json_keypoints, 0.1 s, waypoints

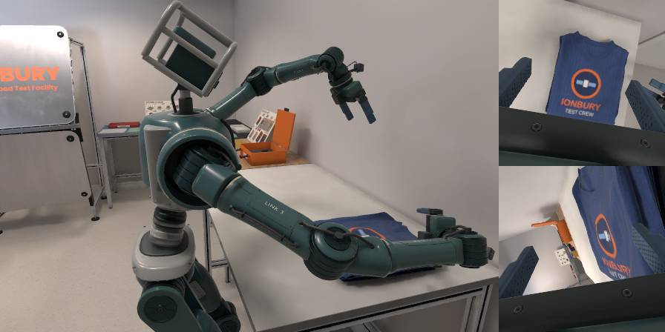R 630 -230 163, 27 90 -34, -11 -32 -94, 110. L 575 43 440, 53 -2 -85, 7 -100 6, 110. Base. Camera 30 -895 581, 18 94 -28, 98 -19 -1
{"right": {"points": [598.2, -338.4, 203.8, 637.1, -209.3, 224.2, 623.3, -251.0, 102.2]}, "left": {"points": [511.4, 45.3, 541.6, 579.4, -21.4, 443.8, 571.0, 108.1, 436.0]}, "base": [0.0, 0.0, 0.000]}

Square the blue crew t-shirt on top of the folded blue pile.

{"right": {"points": [599.2, -334.5, 191.7, 638.4, -205.4, 209.8, 625.7, -248.8, 89.3]}, "left": {"points": [511.6, 45.5, 540.7, 579.6, -21.3, 443.0, 571.2, 108.2, 435.2]}, "base": [-0.1, -0.6, -0.001]}
